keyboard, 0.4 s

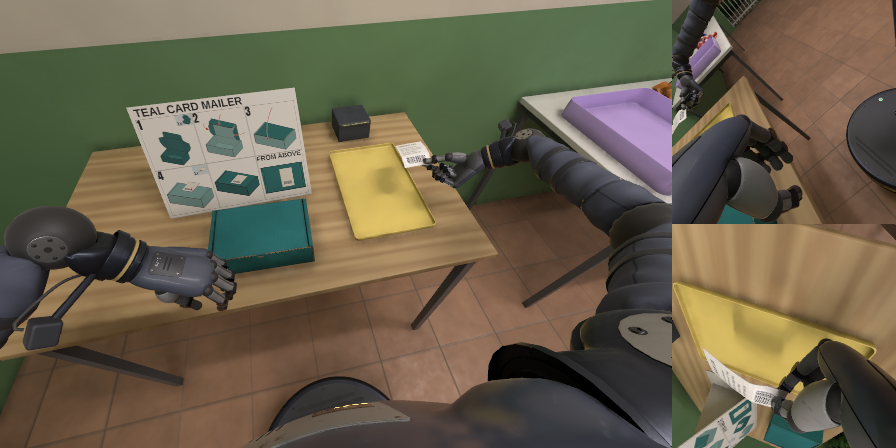R 248 495 571, -97 0 24, 0 100 0, 0, tips 15 42 123, 17 52 125, 6 45 63, -10 42 56, -22 42 51. L -219 454 166, 0 100 0, -100 0 -8, 26, tips 15 -26 124, 21 -67 126, 4 -67 125, -13 -68 121, -27 -70 109. Base. Head -15 54. Camera 1414, 0 80 59, 100 0 0

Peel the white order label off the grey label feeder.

-
